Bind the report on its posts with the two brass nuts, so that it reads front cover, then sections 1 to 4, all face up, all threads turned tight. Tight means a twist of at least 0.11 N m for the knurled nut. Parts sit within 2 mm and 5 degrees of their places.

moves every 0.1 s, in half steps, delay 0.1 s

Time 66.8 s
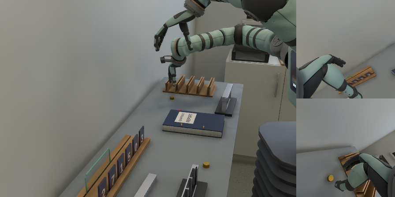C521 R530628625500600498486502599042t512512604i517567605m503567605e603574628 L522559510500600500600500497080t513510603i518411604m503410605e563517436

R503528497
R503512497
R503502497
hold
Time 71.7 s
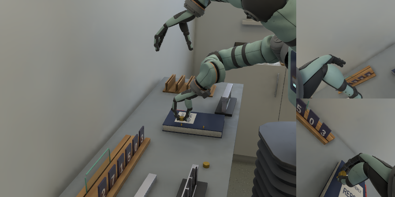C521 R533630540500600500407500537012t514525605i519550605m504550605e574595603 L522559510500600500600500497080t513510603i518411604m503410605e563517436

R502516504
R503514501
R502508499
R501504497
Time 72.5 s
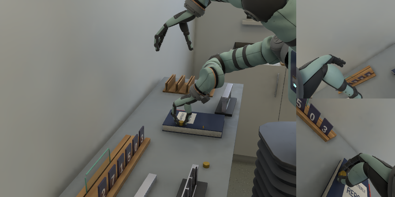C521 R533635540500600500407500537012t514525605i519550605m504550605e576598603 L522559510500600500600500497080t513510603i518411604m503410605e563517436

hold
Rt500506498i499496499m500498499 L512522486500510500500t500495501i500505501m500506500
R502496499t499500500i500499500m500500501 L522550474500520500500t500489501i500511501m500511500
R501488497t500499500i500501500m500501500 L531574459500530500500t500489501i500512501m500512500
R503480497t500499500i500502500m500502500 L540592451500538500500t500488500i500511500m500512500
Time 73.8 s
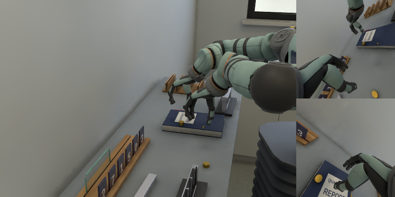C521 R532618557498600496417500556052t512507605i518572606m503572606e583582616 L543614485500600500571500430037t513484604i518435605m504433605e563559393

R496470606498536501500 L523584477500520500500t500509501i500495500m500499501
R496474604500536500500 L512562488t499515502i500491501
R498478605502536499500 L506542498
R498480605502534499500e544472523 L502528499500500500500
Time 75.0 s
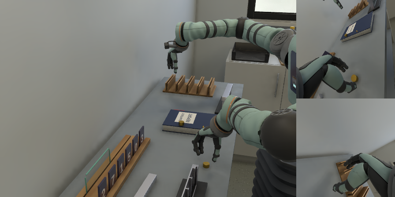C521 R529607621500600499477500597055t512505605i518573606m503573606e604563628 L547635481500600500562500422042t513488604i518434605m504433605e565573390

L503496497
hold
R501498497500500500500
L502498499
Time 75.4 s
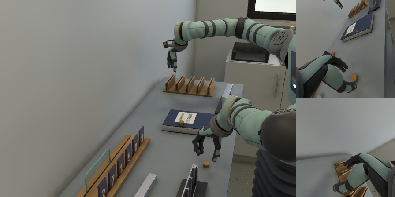C521 R529606621500600500477500597055t512505605i518573606m503573606e604563628 L547635481500600500562500422042t513488604i518434605m504433605e565572390

hold
L502496499
R504496498
hold
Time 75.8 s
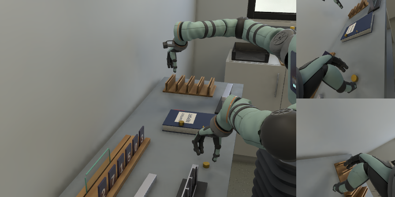C521 R529607621500600500477500597055t512505605i518573606m503573606e604563628 L547634481500600500562500422042t513488604i518434605m504433605e565572390

hold
hold
L501516497t500494500i500505500m500505500
L500534500
L500532500i500505500m500505500
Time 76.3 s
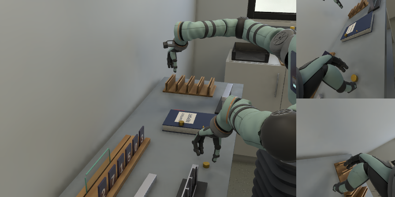C521 R529607621500600500477500597055t512505605i518573606m503573606e604563628 L547637481500600500562500422037t513486604i518436605m504436606e565575390

L502524499t500496500i500505500m500505500
L504512498t500497500i500505500m500505500
Lt500497500i500505500m500506500
Lt500496500i500505500m500505500
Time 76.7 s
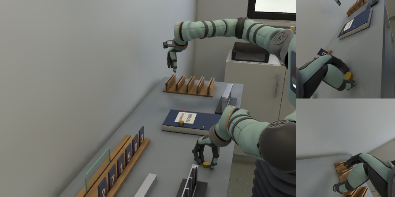C521 R529607621500600500477500597055t512505605i518573606m503573606e604563628 L547642481500600500562500422026t513481604i518442605m504442605e566578391

Lt500496500i500505500m500505500
Lt500496500i500505500m500506500
Lt500496500i500505500m500506500
Lt500496500i500505500m500506500
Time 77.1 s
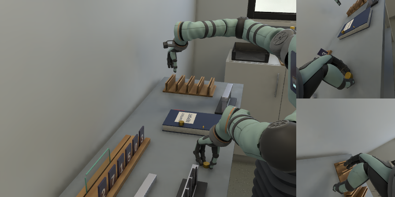C521 R529607621500600500477500597055t512505605i518573606m503573606e604563628 L547642481500600500562500422016t513477604i518448605m504449606e566578391

Lt500498499i500502499m500501499
Lt500494498i500503498m500501498
Lt501489497i500505498m500502498
L502496499t501489497
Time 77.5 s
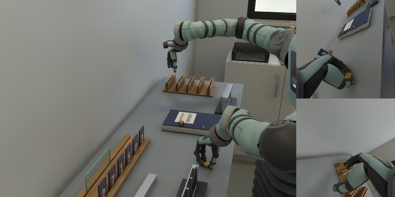C521 R529607621500600500477500597055t512505605i518573606m503573606e604563628 L547642481500600500562500422014t513476604i518450605m503450605e566578391

L502488499i499506498m500504499
L502476499i499507498e495478504
L502458506
L503444518500502500500
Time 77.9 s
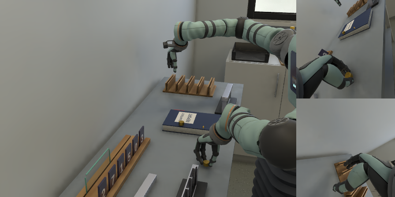C521 R529607621500600500477500597055t512505605i518573606m503573606e604563628 L547639481500600500562500422013t513475604i518449605m503450605e565574391

L506438552501504502500
L509436585501508502500
L512446606500510500500
L510458613501510502500
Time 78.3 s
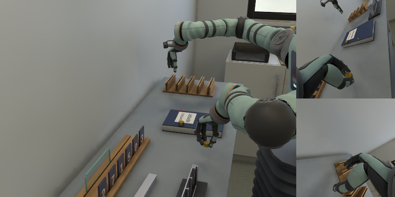C521 R529607621500600500477500597055t512505605i518573606m503573606e604563628 L548626495499600500558500419013t513475604i518450605m503450605e555568406

L512470616501510502500
L514482616501510502500
L515498615502512499500
L516514606502512499500
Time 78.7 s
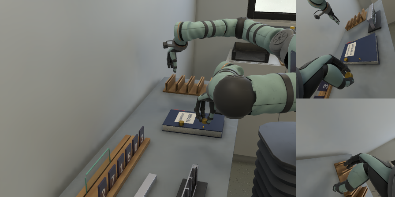C521 R529607622500600500477500597055t512505605i518573606m503573606e604563628 L551621522499600499552500415013t513475604i518450605m503450605e548567432

L512530571502508499500
L508540534
L502534510
L499520498
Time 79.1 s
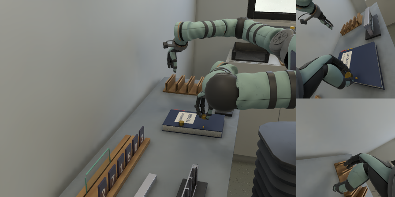C521 R529607622500600500477500597055t512505605i518573606m503573606e604563628 L553628536500600499548499412013t513475604i518450605m503450605e548573443

L501508497t499491497
hold
hold
L503498497
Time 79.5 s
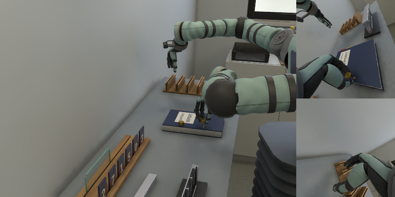C521 R529607621500600500477500597055t512505605i518573606m503573606e604563628 L553630536500600500548500412013t512475604i518450605m503450605e548575443

hold
hold
hold
hold
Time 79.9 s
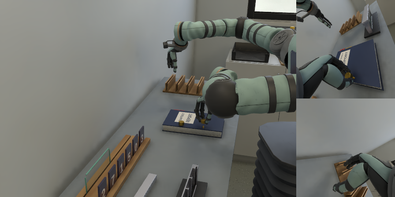C521 R529607621500600500477500597055t512505605i518573606m503573606e604563628 L553630536500600500548500412013t512476604i518450605m503450605e548575443

hold
hold
Lt501490498
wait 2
L502504499
L501512502
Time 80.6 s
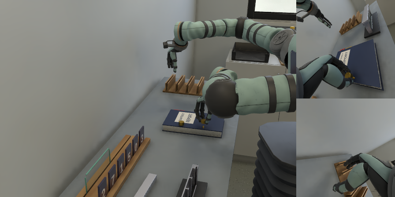C521 R529607621500600500477500597055t512505605i518573606m503573606e604563628 L553631536500600500548500412013t512475604i518450605m503450605e548575443

L500512500
L501508497
L501504497
L502504499e499498503
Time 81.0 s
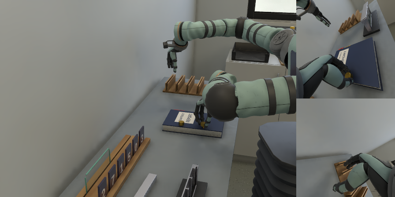C521 R529607621500600500477500597055t512505605i518573606m503573606e604563628 L552634536500600500548500412013t512475604i518450605m503450605e548577443

L504504498
L504502498
L501500497
L501498497
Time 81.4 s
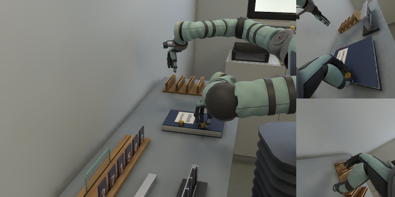C521 R529607621500600500477500597055t512505605i518573606m503573606e604563628 L553635536500600500548500412013t512476604i518450605m503450605e548577443

hold
hold
L501498497500520500500
L503498497500542500500
L505498496500566500500
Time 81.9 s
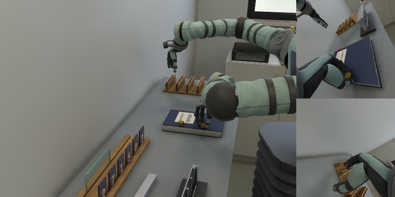C521 R529607621500600500477500597055t512505605i518573606m503573606e604563628 L553635536500600500533500406012t513475604i518450605m503450605e548576442

L505498496500584500500
L503498497500592500500e503512507
L503498497500594500500
L503498497500594500500
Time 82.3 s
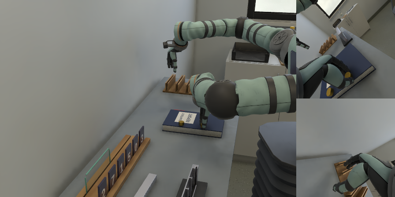C521 R529607621500600500477500597055t512505605i518573606m503573606e604563628 L553635535500600499467499406012t513475604i518450605m503450605e549578443

L503498497502594499500
L503498497502594499500
L503498497500590500500
L503498497500572500500
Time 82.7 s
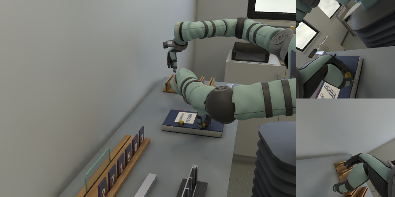C521 R529607621500600500477500597055t512505605i518573606m503573606e604563628 L553635535500600500413501450012t513475604i518450605m503450605e552583457

L503496497501552502500
L503496497499528503500
hold
L503498497
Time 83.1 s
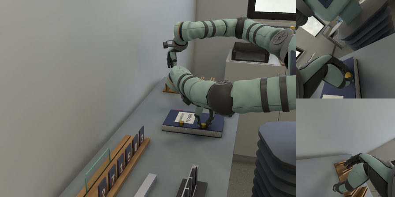C521 R529607621500600500477500597055t512505605i518573606m503573606e604563628 L553635535500600500404500473012t513475604i518450605m503450605e554582464

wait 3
L503496497t500495499i500503499m500502499
L503494497t499500500i500501500m500501500
L503488497t500501500i500499500m500499500
L503482497t500501500i500498500m500498500
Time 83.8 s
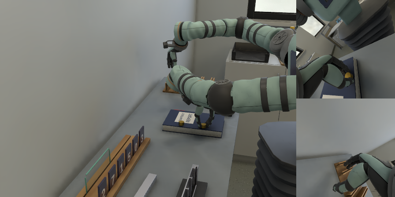C521 R529607622500600500477500597055t512505605i518573606m503573606e604563628 L553635535500600500404500472014t513477605i518449606m503450606e553582463

L501478497t500502500i500497500m500498500
L502478499t500502500i500497500m500497500
L504486498t500504500i500494500m500493500
Lt500502500
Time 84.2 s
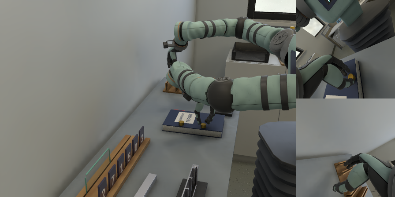C521 R529607621500600500477500597055t512505605i518573606m503573606e604563628 L553631535500600500404500472019t513479605i518446605m503447606e553580463

L501496497
hold
L501496497500494500500t500495500i500504500m501504500
L499498498500456500500t500493500i500506500m501506500
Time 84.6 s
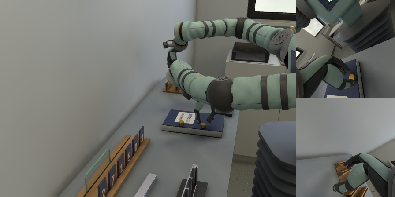C521 R529607621500600500477500597055t512505605i518573606m503573606e604563628 L553631535500600500404500472026t513480605i518442605m503441606e553580463

L499500498500418500500i500506500m500506500e480502426
L501500497500400500500t500495500i500506500m500506500
L501498497503396501500t500496499i500503499m500502499
L502498499503396501500t501483494i499512496m500506497
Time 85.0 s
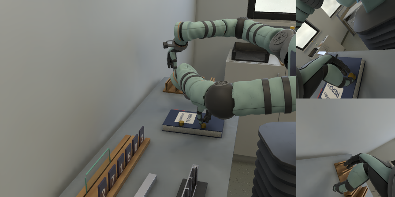C521 R529607621500600500477500597055t512505605i518573606m503573606e604563628 L552631535499600499439499421011t513473605i518449606m503449606e549578446

L504498500500398500500t500498499i500502499m500502499
L506496500502404499500t501488495i499508497m500505498
L506496498502406499500t502484493i499511495m500506498e500492496
L504496498502402499500t503477487i499516492m500508496
